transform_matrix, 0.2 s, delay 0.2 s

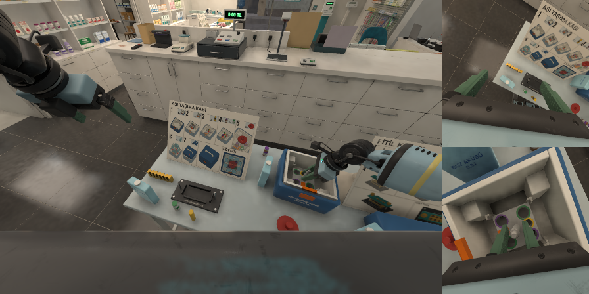R 436 -362 78, 18 30 -94, 85 -52 0, 29. L 405 299 397, 42 0 -91, -1 -100 0, 110. Base. Head 0 47. Camera 95 0 619, 68 0 -73, 0 -100 0
right matrix: 0.486 0.855 0.181 0.436 0.802 -0.519 0.295 -0.362 0.346 0.001 -0.938 0.078; gripper: 0.029
left matrix: 0.906 -0.010 0.423 0.405 -0.010 -1.000 -0.003 0.299 0.423 -0.002 -0.906 0.397; gripper: 0.110
base: 0.000 0.000 0.000
head: 0.000 0.820

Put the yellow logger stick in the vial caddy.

right matrix: 0.487 0.855 0.181 0.436 0.803 -0.519 0.292 -0.362 0.344 0.003 -0.939 0.083; gripper: 0.030
left matrix: 0.906 -0.010 0.424 0.405 -0.010 -1.000 -0.003 0.299 0.424 -0.002 -0.906 0.397
